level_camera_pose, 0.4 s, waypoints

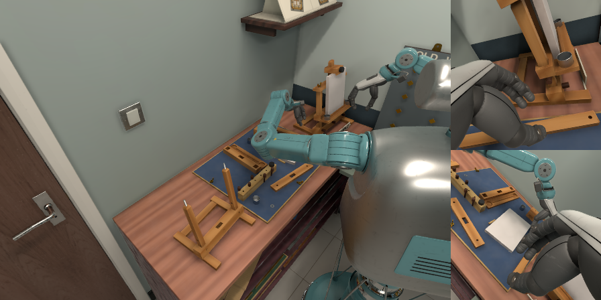R 518 580 937, -3 99 -16, -87 5 48, 30, tips 15 25 124, 24 70 126, 7 70 125. L 337 748 1106, 40 91 -14, -37 1 -93, 38, tips 15 -21 124, 24 -73 126, 7 -73 126. Base. Camera 1696, -4 64 77, 100 6 0
R630645484497599484413505548030t500500500i500500500m500500500 L584687527540591486463501407038t500500500i500500500m500500500 B500500500

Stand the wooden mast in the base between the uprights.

L584707539501600499440500420038
